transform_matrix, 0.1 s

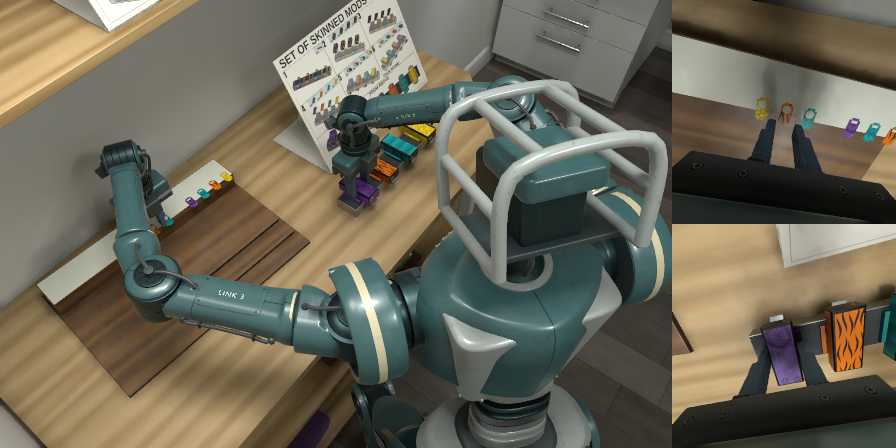R 489 77 855, -5 -3 -100, 57 -82 0, 37. L 501 527 879, 1 -1 -100, 49 -87 1, 24. Base. Camera -337 350 1876, 58 -15 -80, -29 -96 -3
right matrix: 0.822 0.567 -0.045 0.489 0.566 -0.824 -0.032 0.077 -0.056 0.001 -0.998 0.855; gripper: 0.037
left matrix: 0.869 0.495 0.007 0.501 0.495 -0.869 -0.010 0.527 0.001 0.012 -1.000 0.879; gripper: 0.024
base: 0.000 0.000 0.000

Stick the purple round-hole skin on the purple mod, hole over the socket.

right matrix: 0.822 0.567 -0.046 0.491 0.566 -0.824 -0.034 0.078 -0.057 0.002 -0.998 0.853; gripper: 0.000
